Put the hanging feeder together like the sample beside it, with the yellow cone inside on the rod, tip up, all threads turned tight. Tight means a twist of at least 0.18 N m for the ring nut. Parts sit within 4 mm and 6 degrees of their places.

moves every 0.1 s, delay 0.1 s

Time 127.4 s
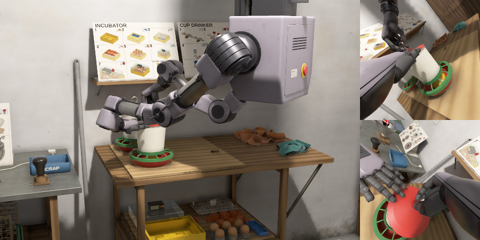C512 R465594748499600500410499543009t515534623i521554623m505562626r488543556l472540551e540582690 L450620719513588545456546423030t555396574i530357597m505346601r480355597l456378585e489571629

R502501500501519499500
R503501500501519499500
R503501501500520499500
R503501501500520499500i499490496m500477487 Lm499530523
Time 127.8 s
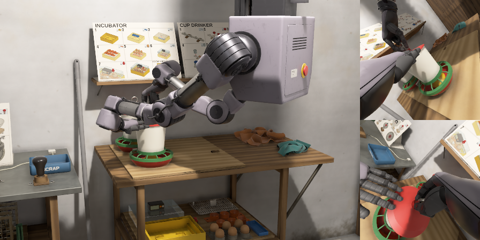C512 R464594748499600500428499569009t514534623i521554623m505562626r488543556l472540551e537582683 L450620719513588545456546423030t555396574i530357597m505346601r480355597l456378585e489571629

R503501501500519498500 Lm499530523
R504501501500519498500 Lm499530523
R504501501500519499500 Lm499530523
R504501501500520499500 Lm499530523
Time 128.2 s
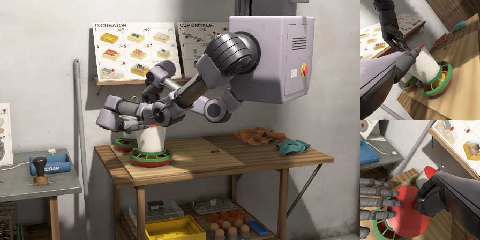C512 R464594748499600501447499585009t514534623i521554624m505563626r488543556l472540551e535580681 L450620719513588545455546423030t555396574i530357597m505346601r480355597l456378585e489571629

R504501501499520499500 Li498513513m499530523
R504501500499520498500 Lm499530523
R505501500499520498500 Li498513513m499530523
R505501500500520498500t508530486i499492496m500476486 Li498512512m499530523
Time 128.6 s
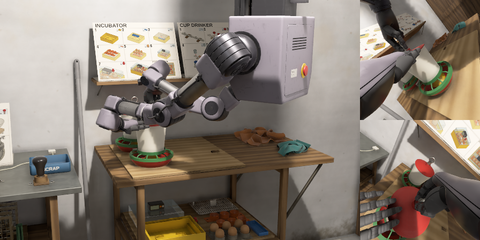C512 R464594749499600501472499596009t512534623i521553623m505563626r488543556l472540551e532578679 L450620719513588545455546423030t555396574i530357597m505346601r480355597l456378585e489571629

R505500500500519499500 Li498513512m499530523
R504500500499520499500 Li498513512m499530523
R503500500499519499500 Li498513512m499530523
R503500499499515499500t510531486i499493497 Li498513512m499530523
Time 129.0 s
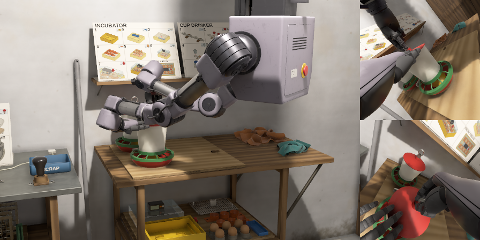C512 R464594749499600501499499600009t511534623i521553623m505563626r488543556l472540551e529574680 L450620719513588545455546423030t555396574i530357597m505346601r480355597l456378585e489571629

R503500499499510499500 Li498513512m499530523
R503500499498508499500 Li498513512m499530523
R503500499498508499500 Li498513512
R503500498499507499500t511531485m500475486 Li498513512
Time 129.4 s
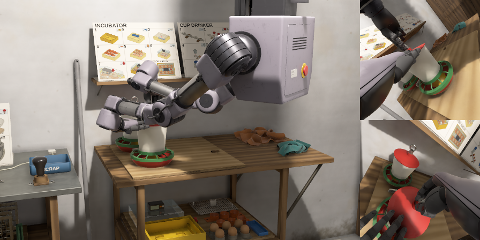C512 R464594749499600502516499599009t511534623i521553623m505563626r488543556l472540551e527571681 L450620719513588545455546423030t555396574i530357597m505346601r480355597l456378585e489571629

R503500498499507499500 Lm499529523
R503500498498507499500 Lm499529523
R502500498498508499500t512531486 Lm499529523
R502500498498508499500 Li498513513m499529523
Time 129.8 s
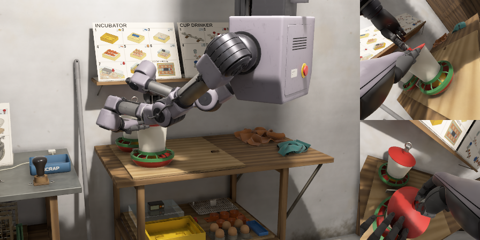C512 R465594749499600502524498597009t512534623i521553623m505563626r488543556l472540551e526569682 L450620719513588545456546423030t555396574i530357597m505346601r480355597l456378585e489571629

R502501498500499500500 Li498513513m499529523
Li498513513
R501501498 Li498513513m499530523
Lm499530523
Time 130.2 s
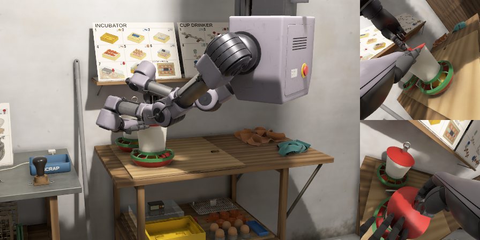C512 R465595749499600503525497597009t514534623i521553623m505563626r488543556l472540551e526569682 L450620719513588545456546423030t555396574i530356597m505346601r480355597l456378585e489570629

Li498512512m499530523
Rt507524490i500495498m500481490 Li498513512m499530523
Rt502508497i500498499m500493497 Li498513512m499530523
R501501498499500500500t500499500i500501500m500501500 Li498513512m499530523
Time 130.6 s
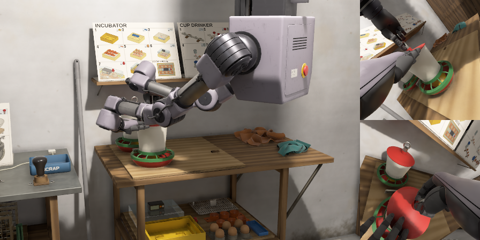C512 R465595750500600503525497597009t515534623i521553623m505562626r488543556l472540551e526569682 L450620719513588545456546423030t555396574i530357597m505346601r480355597l456378585e489571629

Li498513512
R501501498499500500500i500501500m500501500 L503518494i498513512
Rt501500500i500501500 L502512493i498513512m499529523
R502500498t500498500i500503500m500502500 L502505492i498513512m499529523
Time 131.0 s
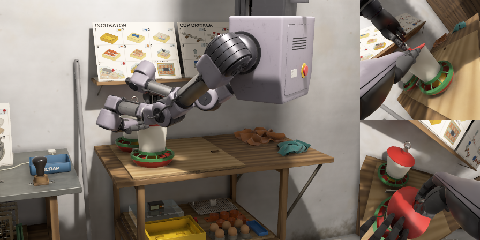C512 R464594750499600502525498597013t514532623i521555623m505565626r488543556l472540551e526569682 L450620719513588545456546423029t555396574i530357597m505346602r480355597l456378585e489571629

R502493498t500493500i501511501m500506499r500499503l500499502 L501498491i498512511m499528521
R501484499t500489500i502518501m500509499r500499505l500499504 L499492489i498510509m499526519
R501474500t501488500i502520501m500509499r500499505l500499505 L496488485493500503500i498509507m499525517
R503470502t501493500i501510501m500504500r500499505l500499505 L493486481493500502500i500497498m499520513
